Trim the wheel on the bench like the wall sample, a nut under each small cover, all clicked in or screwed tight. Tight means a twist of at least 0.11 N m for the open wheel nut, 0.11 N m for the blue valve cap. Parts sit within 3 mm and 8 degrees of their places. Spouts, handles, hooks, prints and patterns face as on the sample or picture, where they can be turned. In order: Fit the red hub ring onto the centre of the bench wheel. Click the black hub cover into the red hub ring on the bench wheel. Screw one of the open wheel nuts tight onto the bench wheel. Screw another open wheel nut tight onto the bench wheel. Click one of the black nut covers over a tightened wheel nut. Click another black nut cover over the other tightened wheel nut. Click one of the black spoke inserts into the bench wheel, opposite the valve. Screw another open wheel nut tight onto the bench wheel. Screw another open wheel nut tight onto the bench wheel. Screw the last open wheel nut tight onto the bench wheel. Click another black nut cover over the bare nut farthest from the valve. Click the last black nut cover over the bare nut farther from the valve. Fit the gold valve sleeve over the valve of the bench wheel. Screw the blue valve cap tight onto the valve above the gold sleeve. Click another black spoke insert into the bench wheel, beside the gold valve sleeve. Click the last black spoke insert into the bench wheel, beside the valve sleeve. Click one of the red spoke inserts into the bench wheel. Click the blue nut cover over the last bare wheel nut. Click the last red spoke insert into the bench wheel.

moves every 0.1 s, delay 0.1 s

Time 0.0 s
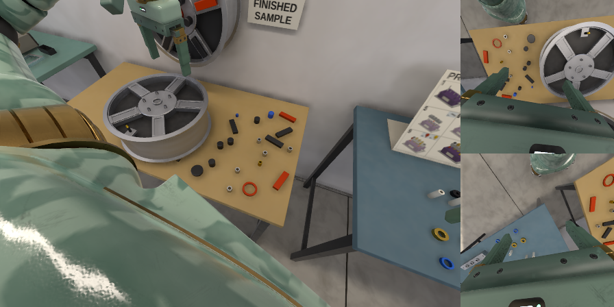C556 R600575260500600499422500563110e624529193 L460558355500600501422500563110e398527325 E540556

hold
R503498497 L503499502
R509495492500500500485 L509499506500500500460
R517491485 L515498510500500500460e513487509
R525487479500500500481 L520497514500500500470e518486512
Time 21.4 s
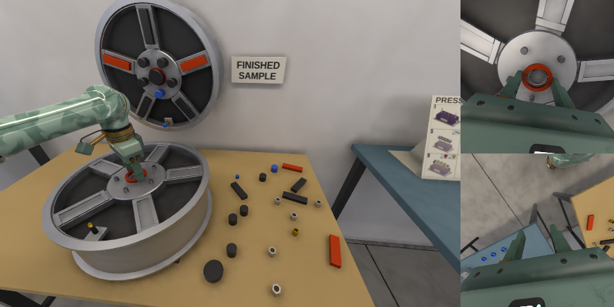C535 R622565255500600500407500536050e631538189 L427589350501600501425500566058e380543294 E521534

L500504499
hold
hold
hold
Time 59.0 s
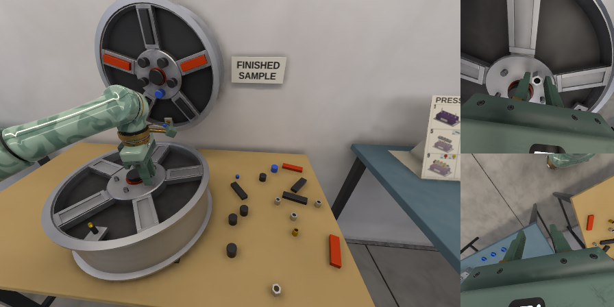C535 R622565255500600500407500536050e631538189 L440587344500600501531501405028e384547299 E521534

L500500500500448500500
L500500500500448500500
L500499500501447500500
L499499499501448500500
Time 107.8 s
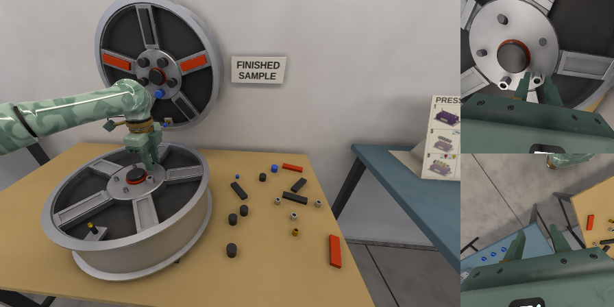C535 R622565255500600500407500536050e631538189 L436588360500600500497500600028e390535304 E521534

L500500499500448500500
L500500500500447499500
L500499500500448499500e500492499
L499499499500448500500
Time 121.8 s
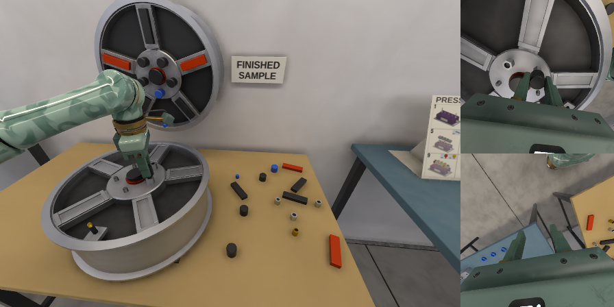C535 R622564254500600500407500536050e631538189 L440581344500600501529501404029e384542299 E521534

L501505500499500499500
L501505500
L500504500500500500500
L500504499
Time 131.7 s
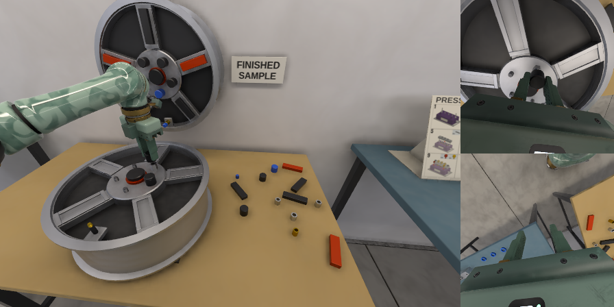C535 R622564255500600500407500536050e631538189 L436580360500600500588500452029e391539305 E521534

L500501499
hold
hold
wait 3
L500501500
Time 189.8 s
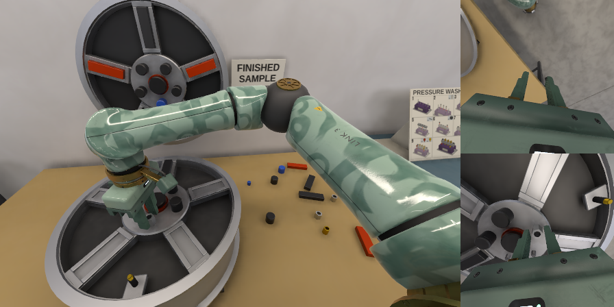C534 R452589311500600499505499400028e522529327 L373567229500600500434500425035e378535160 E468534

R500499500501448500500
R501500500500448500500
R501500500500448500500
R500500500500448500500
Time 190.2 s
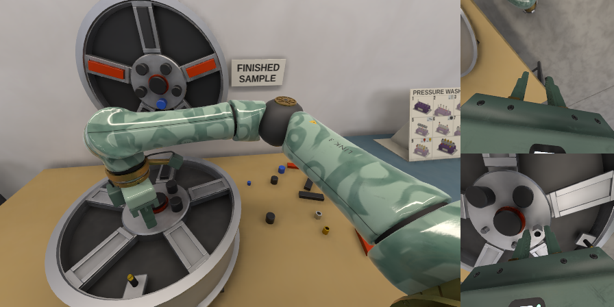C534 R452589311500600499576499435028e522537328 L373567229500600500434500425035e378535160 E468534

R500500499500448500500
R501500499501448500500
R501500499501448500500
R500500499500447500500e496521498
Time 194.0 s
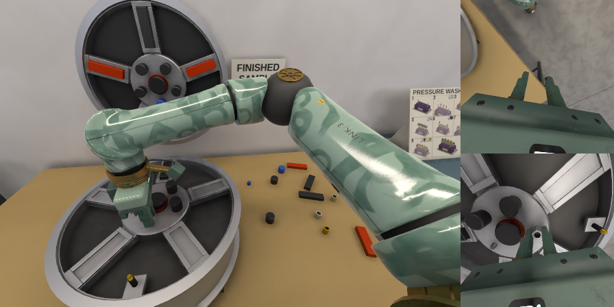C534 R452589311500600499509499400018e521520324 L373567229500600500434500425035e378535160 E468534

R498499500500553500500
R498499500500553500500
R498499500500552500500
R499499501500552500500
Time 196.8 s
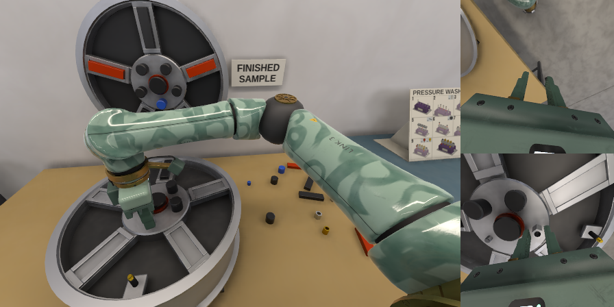C534 R452590311500600499561499421028e522536328 L373567229500600500434500425035e378535160 E468534

R500500499500448500500
R500500500501448500500
R501500500501448500500
R501500499500448500500
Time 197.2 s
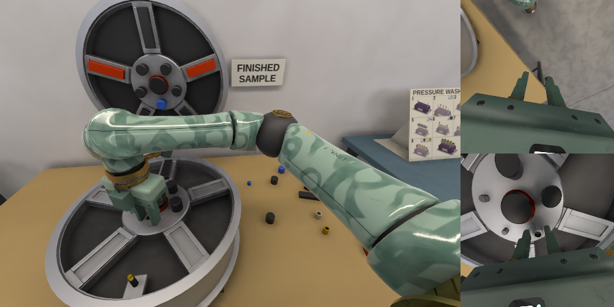C534 R452590311501600499599499489028e521543328 L373567229500600500434500425035e378535160 E468534

R500500499500448500500
R500500499500448500500
R500499500500448500500e496521497
R501499500500448500500
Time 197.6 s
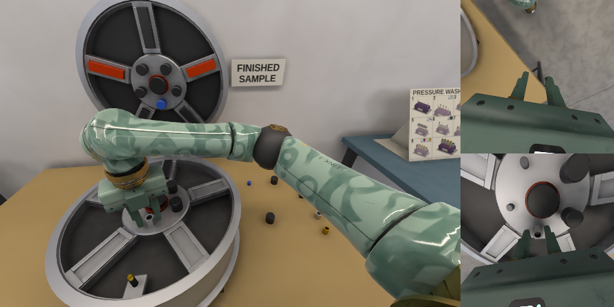C534 R451589311501600499577500564028e519551327 L373567229500600500433500425035e378535160 E468534

R501500500500448500500
R500500499500447500500e498508498
R500500499500447500500e500501500
R500500500500452500500e501499500
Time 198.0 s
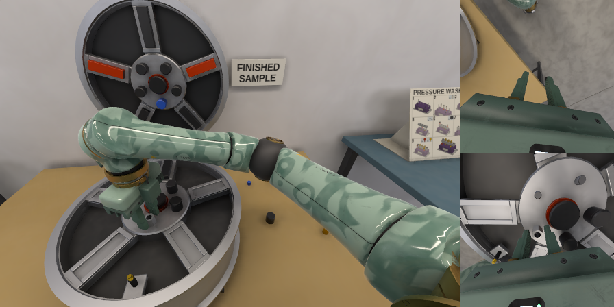C534 R452589311501600500506500600028e519555326 L373567229500600500434500425035e378535160 E468534

R501499500500470500500
hold
hold
R500500500500500500472
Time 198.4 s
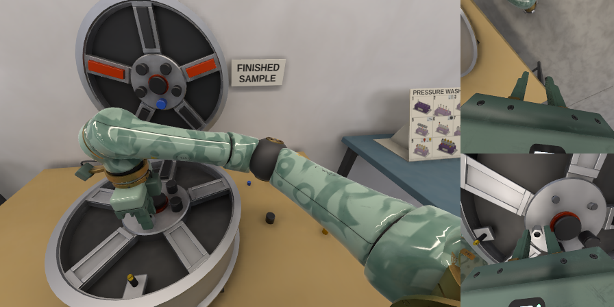C534 R452590311501600500479501598028e519556326 L373567229500600500433500425035e378535160 E468534

hold
hold
hold
hold
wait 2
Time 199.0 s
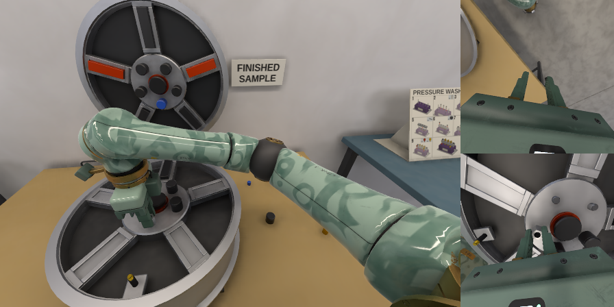C534 R452590311501600499479501598018e518556326 L373567229500600500433500425035e378535160 E468534

hold
R500499500500523500500
R500500500500545500500
R501500500500552500500
R501500500500553500500
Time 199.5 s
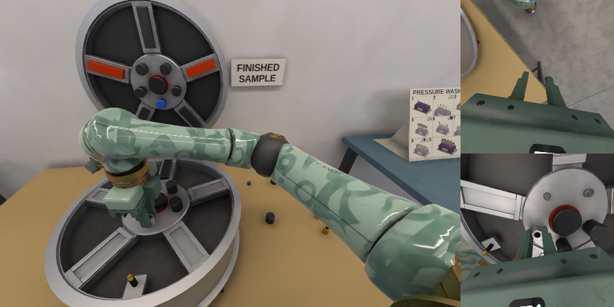C534 R451590311500600499523501597018e520550328 L373567229500600500434500425035e378535160 E468534

R501500499500553499500
R500500499500552499500
R500499499500552500500
R500499499500552500500e501484500
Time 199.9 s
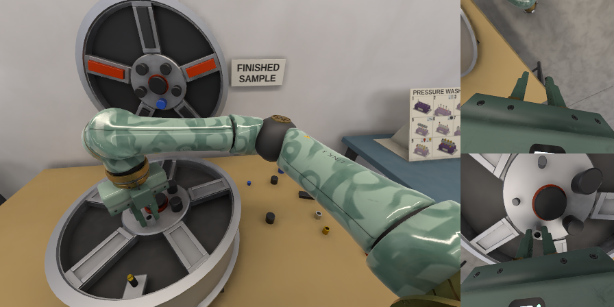C534 R451590311500600499586500550018e521541328 L373567229500600500434500425035e378535160 E468534

R500499499500553500500
R500499499500553500500
R500499499500552500500
R499499499500552500500
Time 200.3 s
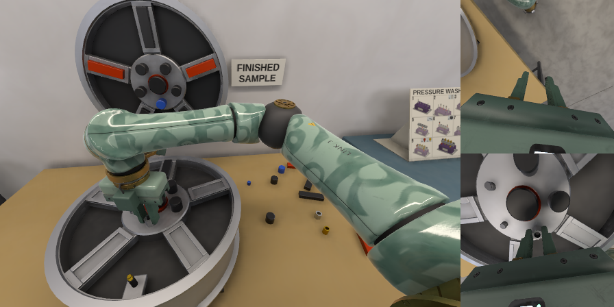C534 R452590311500600499596500472018e522533328 L373567229500600500434500425035e378535160 E468534

R499499499500552500500
R499499499500552500500
R499499499500553500500
R499499499500553500500
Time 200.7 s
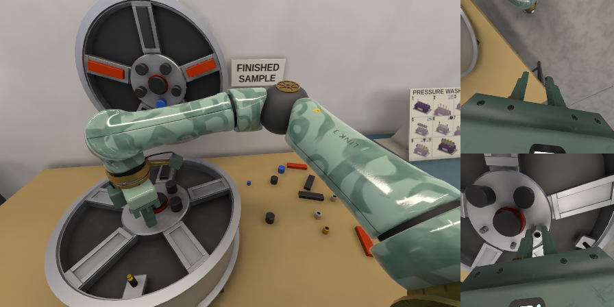C534 R452590311500600499547499412018e522525326 L373567229500600500434500425035e378535160 E468534

R499499500500552500500
R499499500500552500500
R499499500500553500500
R499499500500552500500
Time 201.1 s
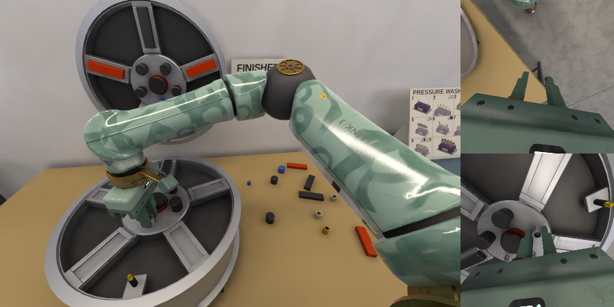C534 R452590311500600499468500405018e521516323 L373567229500600500434500425035e378535160 E468534

R499499500500552500500
R499499500500550500500
R499499501500539500500
R499499501500527500500e500495497
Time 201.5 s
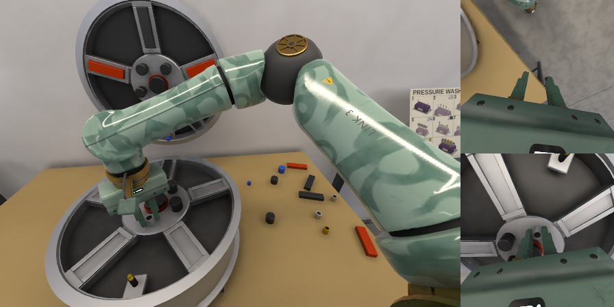C534 R452590311501600499412500453018e519509319 L373567229500600500434500425035e378535160 E468534

R499499501501522501500
R499499501501521501500e499497498
R499499501500520500500e500502501
R499499501500519500500
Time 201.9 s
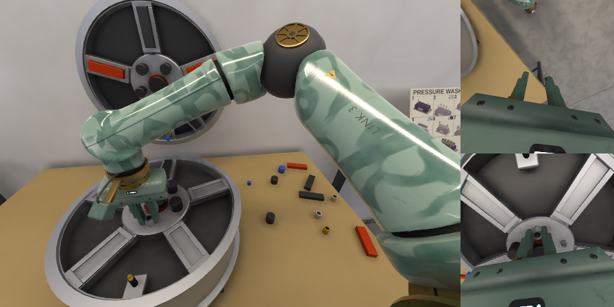C534 R452590311501600499401500486018e519509319 L373567229500600500433500425035e378535160 E468534

R499499501501515500500e499499499
R499499501501510500500
R500500500500498500500e500500500
hold
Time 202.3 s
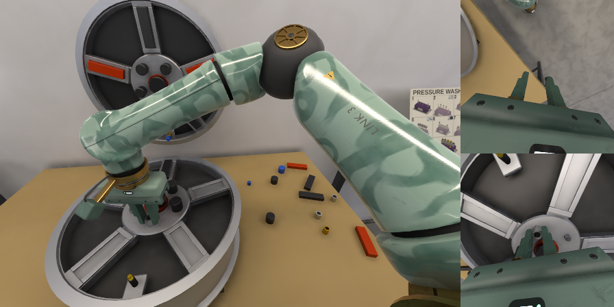C534 R452590311501600500400501503019e518509318 L373567229500600500434500425035e378535160 E468534

hold
hold
hold
R500500499500499500510
R500500499500499500509
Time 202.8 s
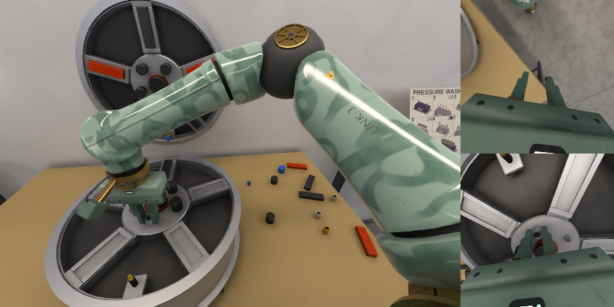C534 R452590311501600499400501499026e519509318 L373567229500600500434500425035e378535160 E468534

hold
hold
R501496500
R501488500
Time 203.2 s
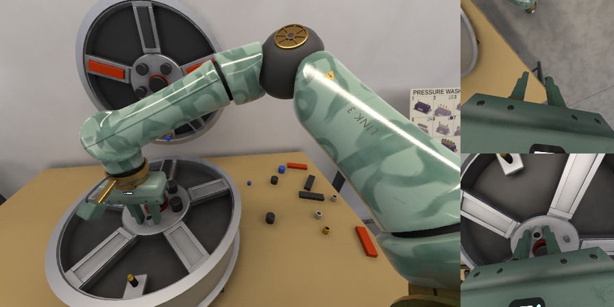C534 R452590311501600499400501498027e519508318 L373567229500600500434500425035e378535160 E468534

R507481502500498500500
R524481506500491500500
R541486510500485500500
R550492513500483500500
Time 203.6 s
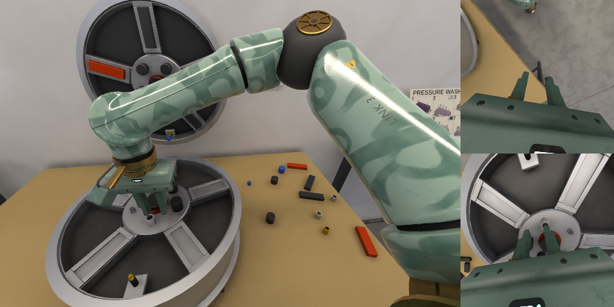C534 R461582313500600500401500486027e530505321 L373567229500600500433500425035e378535160 E468534

R553497514500482500503
R554499514499482500500
R554500514500482499500
R554502514500481499500
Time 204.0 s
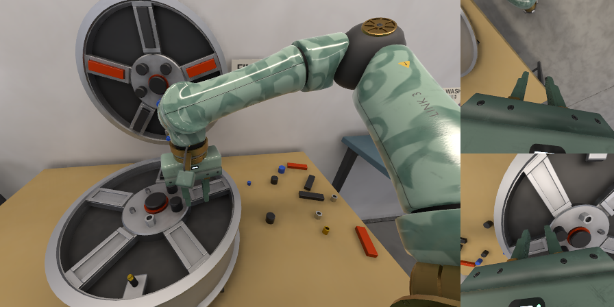C534 R485581320500600500408500460030e555508326 L373567229500600500433500425035e378535160 E468534

R554505513500481499500
R554508513500482499500
R553512513500482499503
R552516514500482499500
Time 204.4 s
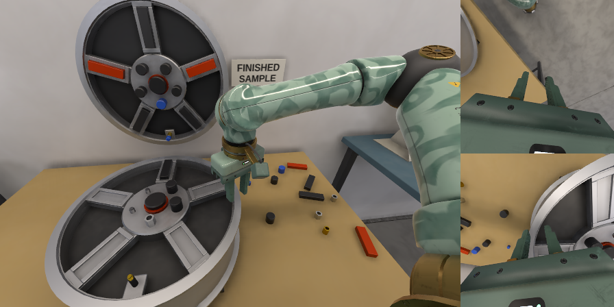C534 R508585326499600500423499436033e580518325 L373567229500600500433500425035e378535160 E468534

R551519514500482499500
R550521513500482499500
R550523512500481499500
R550524512500481499500
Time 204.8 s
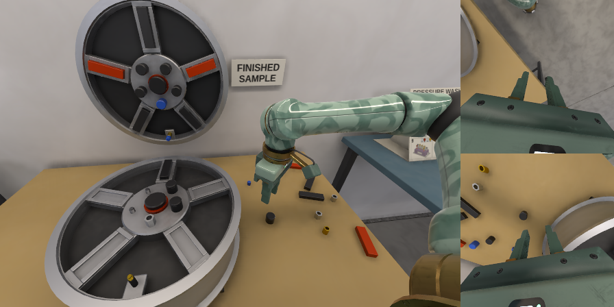C534 R529594332499600499444499417033e600533317 L373567229500600500433500425035e378535160 E468534

R550523513500482499503
R549523513500482499500
R549524513500482499500
R549524513501482499500
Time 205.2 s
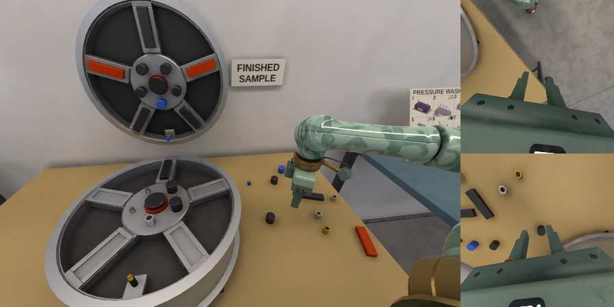C534 R551604338500600498469498405036e614544304 L373567229500600500434500425035e378535160 E468534

R548524513501482499500
R544524512500483499500
R537523510500486499500e509512482
R527522507501490499500e505508489
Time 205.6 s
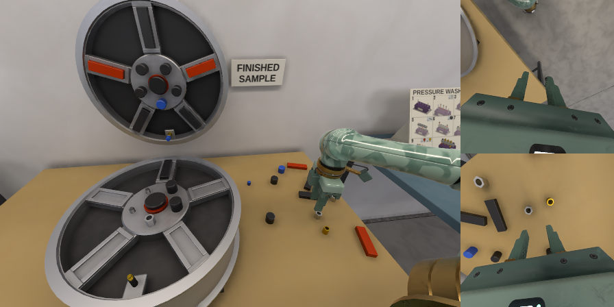C534 R569614343500600499494499400036e620550294 L373567229500600500434500425035e378535160 E468534

R517519504501493499500e503501495
R509514502
R503509501
hold
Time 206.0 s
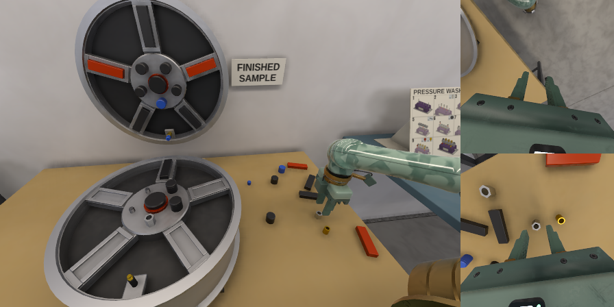C534 R574621345501600499500499400036e621550292 L373567229500600500434500425035e378535160 E468534

hold
hold
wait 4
R500507500
R500514501
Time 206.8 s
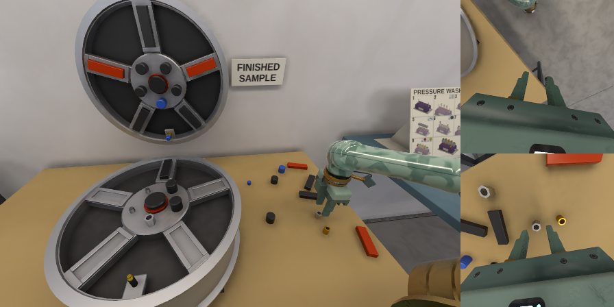C534 R574621345501600499500499400036e621550293 L373567229500600500434500425035e378535160 E468534

R500516501
R500514501e497495507
R500510500e498494505
R500506499
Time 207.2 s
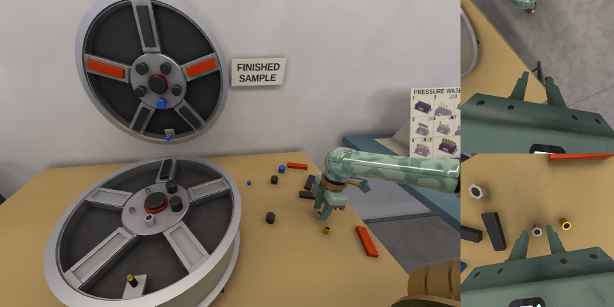C534 R574628345501600499500499400036e619548295 L373567229500600500433500425035e378535160 E468534

hold
R500501500
R500500500500501500464
hold
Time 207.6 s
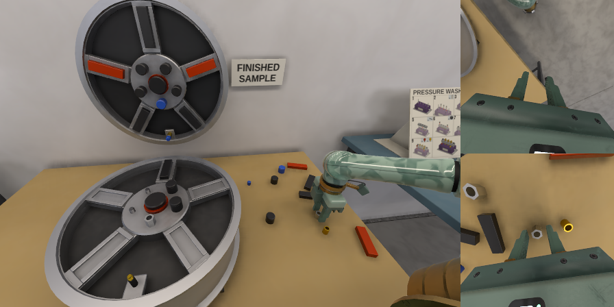C534 R574630345501600499500499400036e619548296 L373567229500600500433500425035e378535160 E468534

hold
hold
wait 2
R500490500
R499480500500499500500
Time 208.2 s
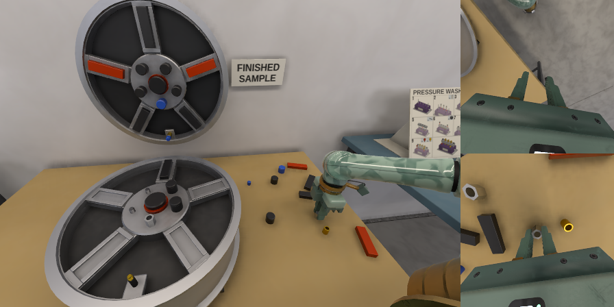C534 R574629345501600499499499400018e619548295 L373567229500600500434500425035e378535160 E468534

R492472499500493501500
R484467498500487500500
R475467498500484500500
R468472498499483500500
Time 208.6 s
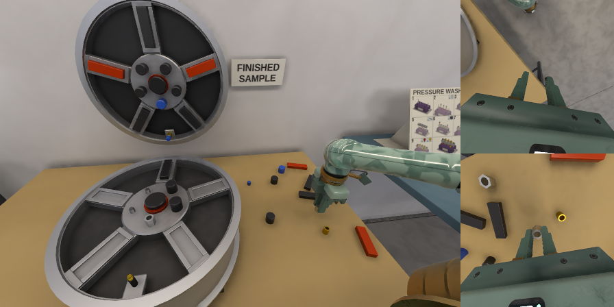C534 R569616345501600500513500401018e619547296 L373567229500600500434500425035e378535160 E468534

R464476498499482500500
R462478497500482500500
R462479497500482500500
R462479497500482501500
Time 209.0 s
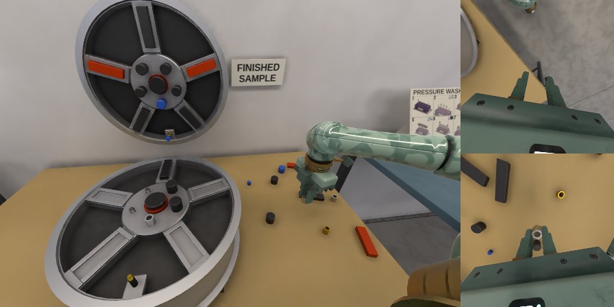C534 R553606344501600500539499408018e612543306 L373567229500600500434500425035e378535160 E468534

R462479497500482501500
R462479497500482500500
R462479497500482500500
R462479497500483501500e473483521
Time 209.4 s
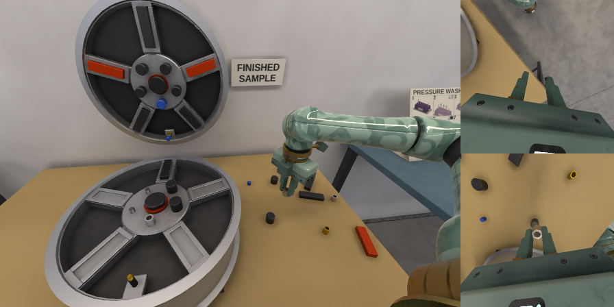C534 R536596342501600500563499423018e601538317 L373567229500600500434500425035e378535160 E468534

R462479497500482501500
R462479497500482500500
R462480497500482500500
R461482497500482500500
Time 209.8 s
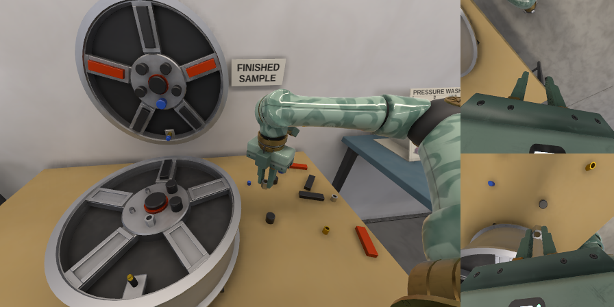C534 R519587341501600500582499443018e587531325 L373567229500600500434500425035e378535160 E468534

R460483497500482501500
R459485497500482501500
R459489497500482500500
R458491497500483500500
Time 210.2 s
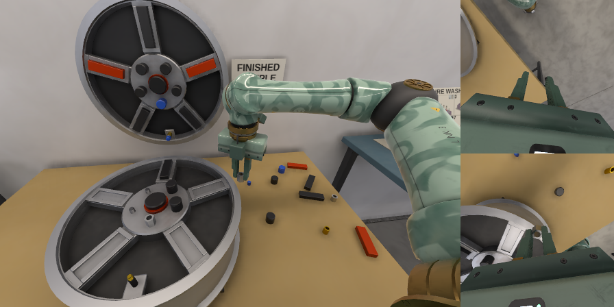C534 R501580340501600499595499468018e569526331 L373567229500600500434500425035e378535160 E468534

R458493497500483501500
R458495497500482501500
R457498497500482501500
R457499497501482501500
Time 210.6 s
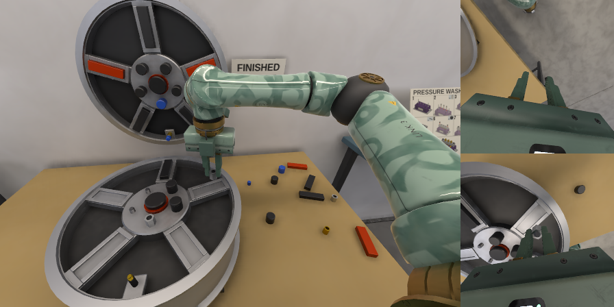C534 R481578338501600499600499495018e551526333 L373567229500600500434500425035e378535160 E468534

R457500497501482501500
R457500498500482500500
R457500498500482500500
R458501497501483501500
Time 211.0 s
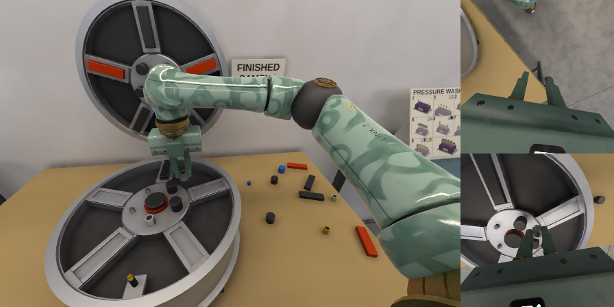C534 R462578337502600498597499523018e530529330 L373567229500600500434500425035e378535160 E468534

R459502498501483501500e459507487
R462504498501484501500e460507485
R470508499501488501500e469510487
R479511500501492501500e478510490
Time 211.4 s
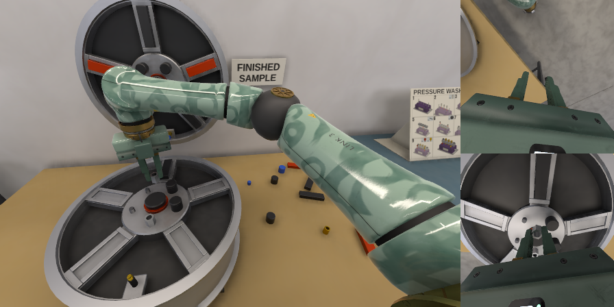C534 R444580335501600499588499547018e514532324 L373567229500600500434500425035e379535160 E468534

R489511500
R497509501501499500500
hold
hold
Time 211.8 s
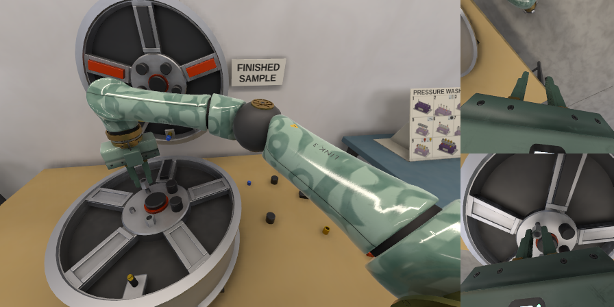C534 R440584335501600500586499552018e510535322 L373567229500600500433500425035e378535160 E468534

hold
hold
R501500500
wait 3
R500500499
R501503499
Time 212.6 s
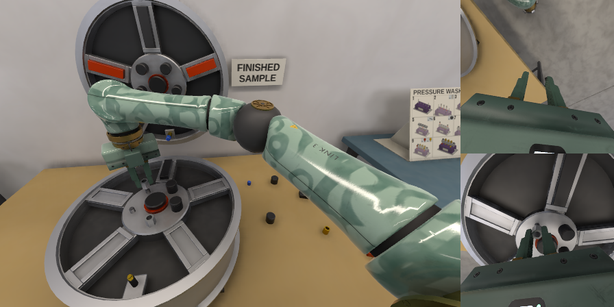C534 R440585335501600500586499551018e511535322 L373567229500600500434500425035e378535160 E468534

R501505500499500501500
R501504500
R500504500
R500504500
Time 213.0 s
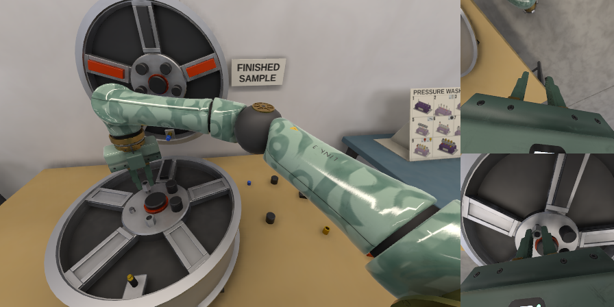C534 R440587335500600499586500551018e511536323 L373567229500600500434500425035e378535160 E468534

R500504500
R501503500
R501503499
R500502500
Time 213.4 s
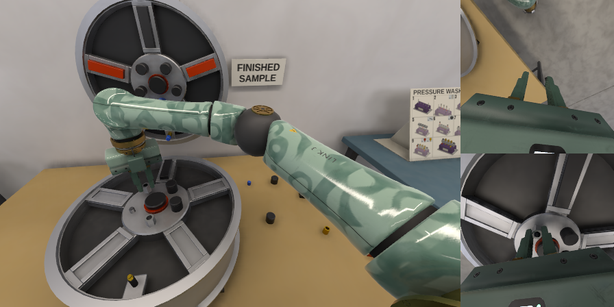C534 R440588335500600499586500551018e511537323 L373567229500600500434500425035e378535160 E468534

hold
hold
R500502500500521500500
R500502500500543500500
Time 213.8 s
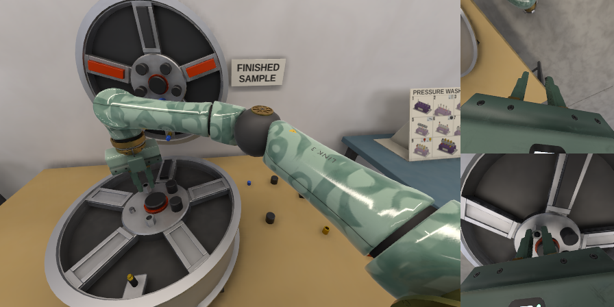C534 R440588335500600499592500540018e511537323 L373567229500600500433500425035e378535160 E468534

R500502500500550500500
R500502500500550500500e500488499
R500502500500550500500
R500502500500550499500
